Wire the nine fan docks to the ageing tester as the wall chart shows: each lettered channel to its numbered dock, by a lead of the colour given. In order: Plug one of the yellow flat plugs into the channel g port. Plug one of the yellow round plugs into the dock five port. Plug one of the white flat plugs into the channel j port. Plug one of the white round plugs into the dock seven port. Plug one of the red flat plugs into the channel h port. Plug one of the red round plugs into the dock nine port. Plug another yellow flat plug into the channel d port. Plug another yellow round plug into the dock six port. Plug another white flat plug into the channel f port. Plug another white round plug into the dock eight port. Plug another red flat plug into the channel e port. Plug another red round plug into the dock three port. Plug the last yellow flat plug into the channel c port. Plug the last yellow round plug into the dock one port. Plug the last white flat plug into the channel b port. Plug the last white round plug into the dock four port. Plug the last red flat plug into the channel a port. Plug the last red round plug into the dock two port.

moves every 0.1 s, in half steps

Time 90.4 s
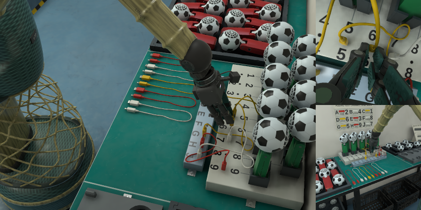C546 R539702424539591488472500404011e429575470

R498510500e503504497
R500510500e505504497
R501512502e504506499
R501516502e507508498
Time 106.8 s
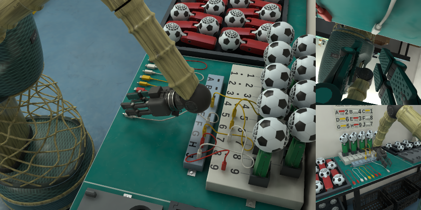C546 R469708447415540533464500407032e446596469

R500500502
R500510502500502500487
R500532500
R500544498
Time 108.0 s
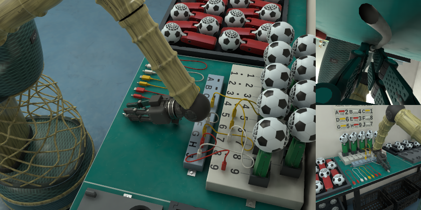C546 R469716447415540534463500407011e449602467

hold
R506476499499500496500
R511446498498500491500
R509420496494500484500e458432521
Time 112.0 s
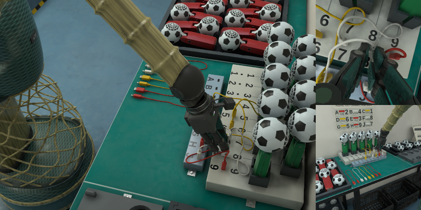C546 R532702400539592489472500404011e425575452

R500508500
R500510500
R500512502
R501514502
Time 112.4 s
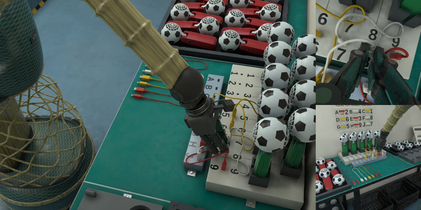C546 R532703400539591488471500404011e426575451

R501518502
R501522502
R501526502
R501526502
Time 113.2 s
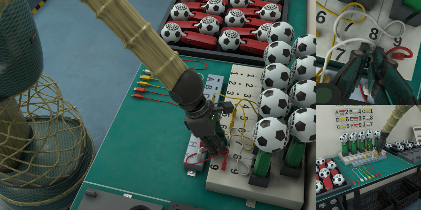C546 R532705400539591488471500404011e427576450

R500498502
hold
R500498502
R500498500500500500500
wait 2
R500498500500500500510
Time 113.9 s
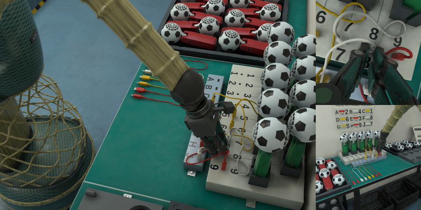C546 R532705400539592489472500404011e427576451

hold
hold
hold
R493488502
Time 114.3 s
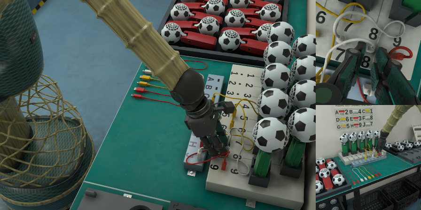C546 R532705400539592488471500404021e427576451

R484464506
R473436510502500507511
R466418514506500518500e477466546
R460420528507500524500e484472560
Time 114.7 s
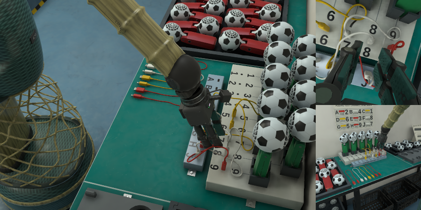C546 R527693401533594490472500404032e421570456

R454432545509500531500
R449454560510502533500
R452476571510500535500
R455494576510500537500
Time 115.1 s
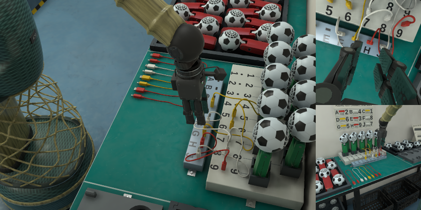C546 R516682414511599497472500404032e419566469

R459502577512500538500
R459502575512500536500
R461502575512500536500
R463502576512500538500
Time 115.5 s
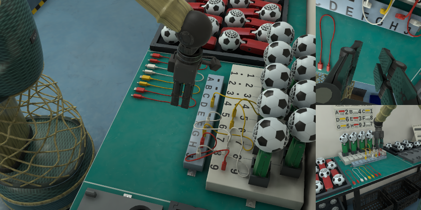C546 R507682430485599505471500404032e422568477

R464502572512500538500
R465502570512500536500e525524526
R465504570512500536500
R464504572512500536500
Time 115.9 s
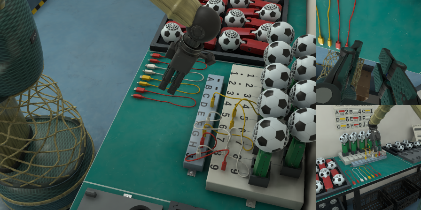C546 R499682445459591512471500404032e426572483

R464504572512500536500
R464506572512500538500
R464506574512500538500
R462512573512500536500
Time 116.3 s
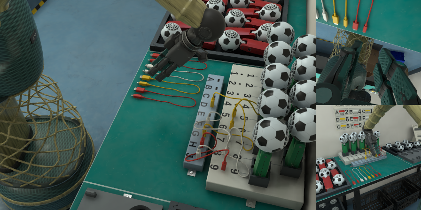C546 R491683461437575518472500404032e431577487

R458518572512502536500e520520486
R460536564510502535500e528528476
R466560549510500533500
R474574533511500531500
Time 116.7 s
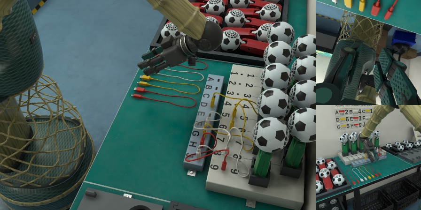C546 R483691475420556523472499404032e437584485

R479574518510500527500
R482566506506500518500
R485554505503502511500
R489534503
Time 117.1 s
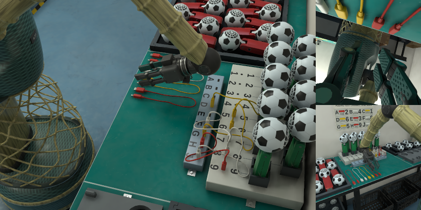C546 R479704477413542525472500404032e446596483

R495514503
R500502502500500500500
R500500500
hold
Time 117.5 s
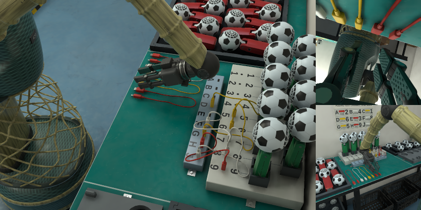C546 R478708477412541526471500404032e447597482

hold
R498520500500500500492
R498542500
R498544500e516528502
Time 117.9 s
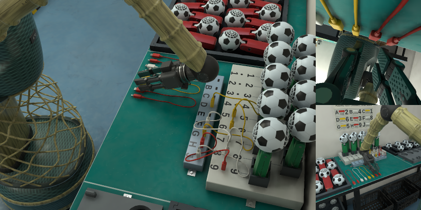C546 R478712477412540526471500404024e449600482

R500532498e511520505
R498516500
hold
hold
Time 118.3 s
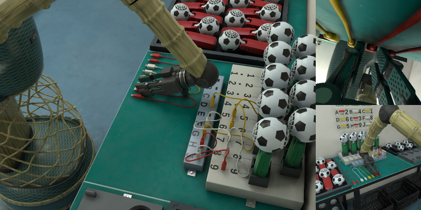C546 R478716477412540526471500404024e450603482

R498502501500500500490
R498502501500500500490
R498502501500500500490
R498502500500500500491
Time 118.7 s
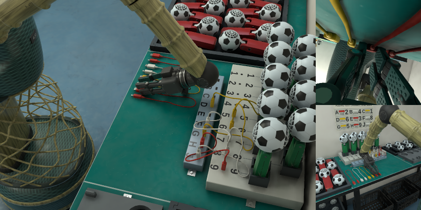C546 R478716477412540526471500404017e450603482

R498502500500500500491
R500502502500500500491
hold
hold
R506476499498500493500
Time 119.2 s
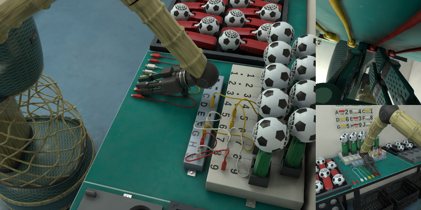C546 R478716477412540526471500404017e450603482

R513446497497500489500
R518424494493500478500
R521420489491500469500
R527428480490500467500
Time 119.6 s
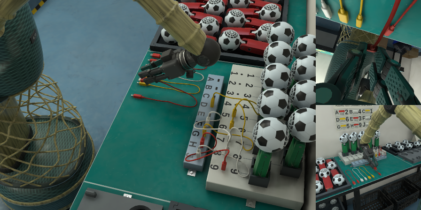C546 R482702475420555524471500404017e441589484

R531440474490500467500e449440516
R534456471490500465500e455450516
R534468469488500464500
R535478465488500464500
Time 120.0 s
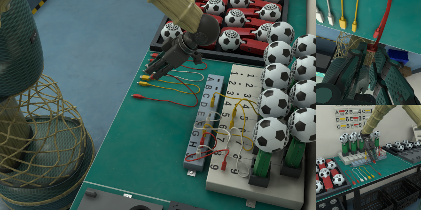C546 R490691468440578518471500404017e431578487

R535488465488498464500
R533492465488498464500
R531494466488500464500
R531496466488500462500
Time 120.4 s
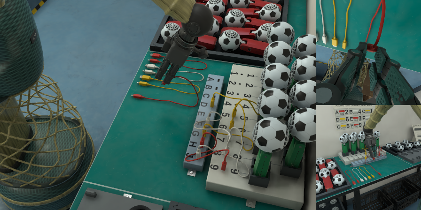C546 R498690460463592511471500404017e425571487

R533496467488500462500
R531498466488500464500
R531498466488500464500
R533500467488500464500
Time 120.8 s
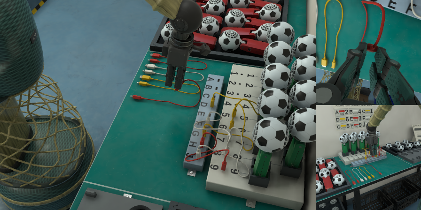C546 R505689453489599503471500404017e418565488

R535500467488500464500e477482503
R537502468490500463500e482486500
R540504469490500463500e485488494
R544508470488500464500e491492486
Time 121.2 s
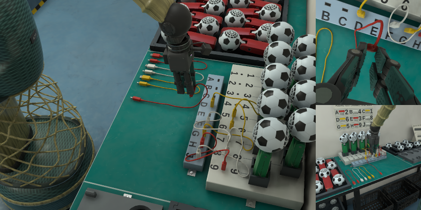C546 R514690445516599496471500404017e414562487

R548514470488500464500e499496479
R545532474490500467500
R538550480491498471500
R526556488494500482500
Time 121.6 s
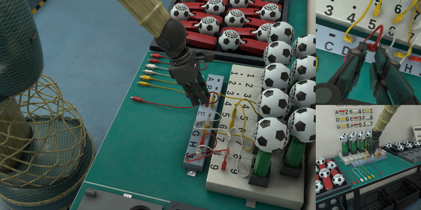C546 R523698440538592489472500404017e417564481

R515548495
R506528499
hold
hold
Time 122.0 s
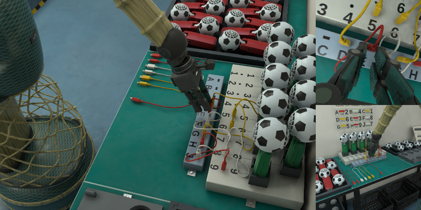C546 R524702439539591488471500404017e420566479

R500500502
hold
hold
R500500502
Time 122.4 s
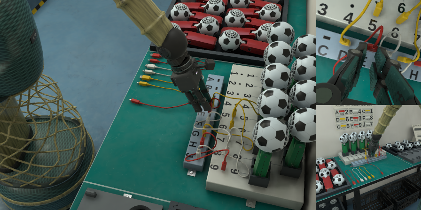C546 R525703440539591488471500404017e420567479

hold
R501506506
R502512511
R502512507
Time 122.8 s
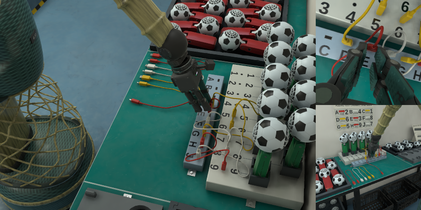C546 R525704441539591488471500404017e421567479

R501510502
R500508500
R500508500
R500510502
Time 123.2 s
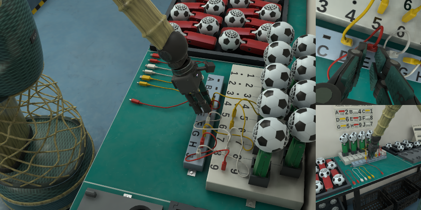C546 R525707441539591488471500404017e422568479

R499512504
R500514502
R500518502
R500522502
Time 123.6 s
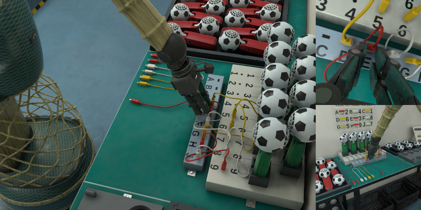C546 R525708441540591487471500404017e423569479

R502524500
hold
R500514502
R500510502
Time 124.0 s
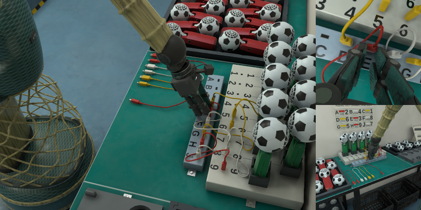C546 R525709441540591487471500404017e424569478

R500504502
R500498502
R500496502
hold
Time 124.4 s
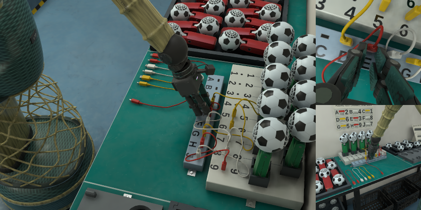C546 R525709441539591488471500404017e424569478

hold
R498496501500498500510
hold
hold
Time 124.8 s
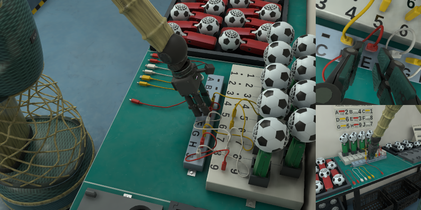C546 R525708441539591488472500404027e423569478

hold
R496488501
R485464505502502500500
R475442508504502507505
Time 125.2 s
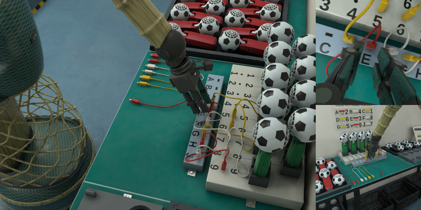C546 R523703442538592489471501404027e421567479

R471430509509502523500
R466434512511502531500
R461446515512504534500
R455458516514504534500e494498517
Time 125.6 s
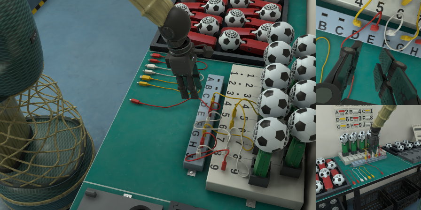C546 R515690445517598497469502405032e415562484

R453474517514504536500
R454490520514502536500
R454498520514502536500
R456500520514504536500
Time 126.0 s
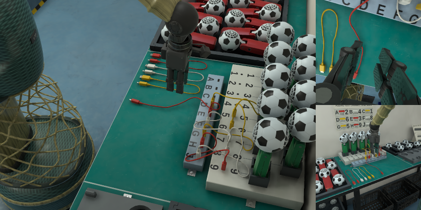C546 R504687449491599507466503406032e416563485

R456502520514504536500
R457502516514504534500
R459504517514504534500
R461504517514502536500
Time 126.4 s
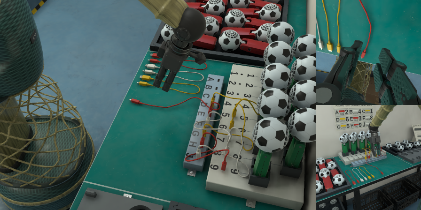C546 R496688452470594516463504407032e420567482

R460504519514502536500
R459506517514504534500
R457506516514504534500
R459508517514504536500
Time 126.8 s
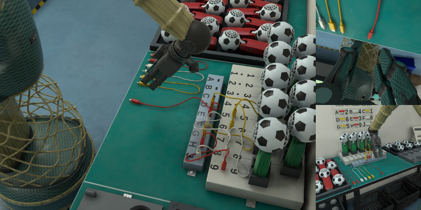C546 R486689456445579527460503409032e426571477

R461514517514504536500e537536484
R463526518516502537500
R465536516516502535500
R468546513514504534500
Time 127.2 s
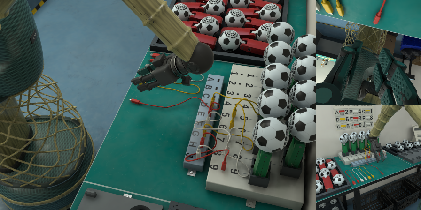C546 R478695460427559536457502410032e434580473

R474554512512504534500
R481556512511502529500
R486552509507502520500
R488538505504502509500
